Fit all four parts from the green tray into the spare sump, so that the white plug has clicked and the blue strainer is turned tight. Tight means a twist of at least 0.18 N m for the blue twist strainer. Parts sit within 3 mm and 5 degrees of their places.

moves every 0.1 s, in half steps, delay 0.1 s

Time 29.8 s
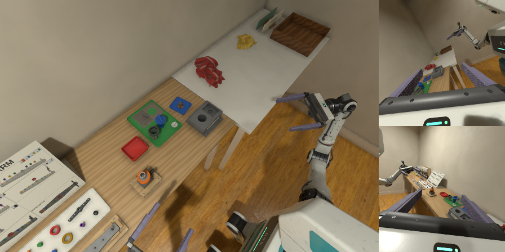C560 R603661360402508484483495598128e671723337 L495673265553507584579532448128e483726166

hold
R500496500 L500496500
R500486500e500488500 L500488500e500488500
R500474500e500474500 L500476500e501474498
R500464500e500464500 L500464500e500464500
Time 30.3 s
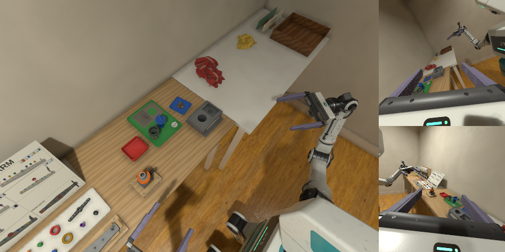C560 R603658360402508484483495598128e671720337 L495670265553507584579532448128e482723166

R500456500e502456501 L500454500e496456503
R500452500e502454501 L500452500e496454503
R500456500e500458500 L500456500e500458500
R500458500e500458500 L500458500e500458500
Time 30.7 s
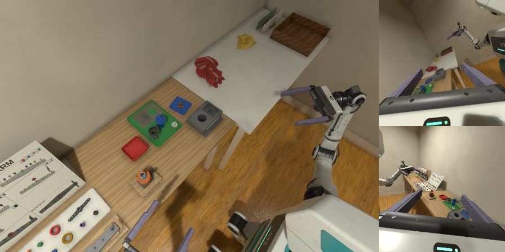C560 R603648360402508484483495598128e672710337 L495660265553507584579532448128e482713167

R500460500e500460500 L500458500e500460500
R500460500e500460500 L500460500e500460500
R500458500e500460500 L500460500e500460500
R500462500e500462500 L500464500e501462498
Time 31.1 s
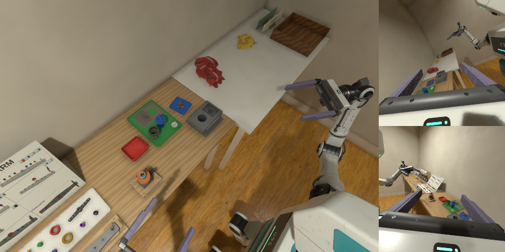C560 R603639360402508484483495598128e672701338 L495651265553507584579532448128e482704167

R500464500e500464500 L500464500e500464500
R500466500e498466499 L500466500e502466501
R500460500e500462500 L500460500e500460500
R500462500e500462500 L500462500e501460498
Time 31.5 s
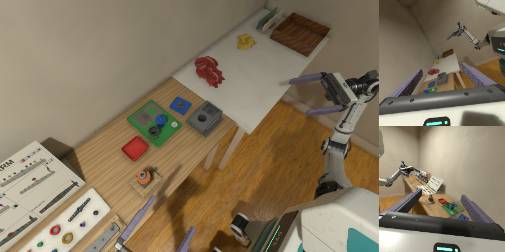C560 R603630360402508484483495598128e672692337 L495642265553507584579532448128e482696167

R500462500e500462500 L500462500e500462500
R500462500e500462500 L500462500e500462500
R500468500e498468499 L500466500e503466499
R500480500e497478496 L500478500e505474496
